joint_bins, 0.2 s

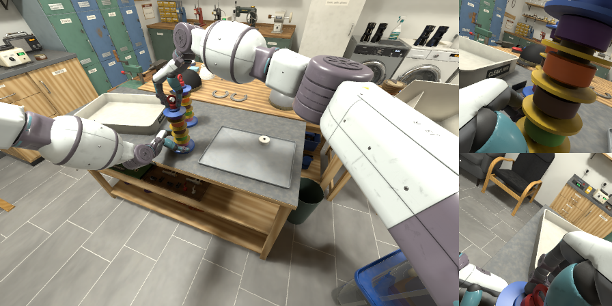R joints 115 5 -84 56 101 -61 -26, 865 209 254, 0 -1 -100, 29 96 -1, 23, tips 22 32 153, 34 75 155, 9 76 154. L joints -55 141 32 93 146 34 28, 864 211 35, 40 -68 -62, -90 -41 -14, 88, tips 31 -3 153, 30 -110 155, 9 -113 153. Torso joints 459. Base. Head -2 45. Camera 204 -4 601, 71 -3 -70, -4 -100 0

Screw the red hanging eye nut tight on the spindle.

128 128 127 129 126 130 132 16 128 130 128 128 128 128 128 128 128 128 128 128 128 128 128 128 182 128 128 128 128 128 128 128 128 128 128 128 128 128 128 128
